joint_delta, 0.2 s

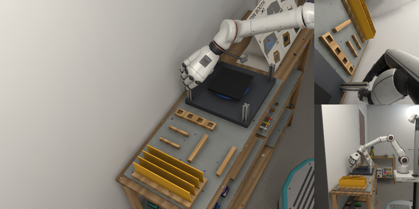R joints -6 25 90 44 50 -142, 755 198 127, 54 2 -84, 3 100 4, 4, tips 22 48 176, 23 83 178, 10 64 89, -14 60 80, -31 59 73. Torso joints 455. Base. Camera 158 1031 1159, 47 -48 -74, -81 -57 -15

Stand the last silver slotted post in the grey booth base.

R501503505509495490496t502518494i503483494m500500500r500500499l501500500 B500500500
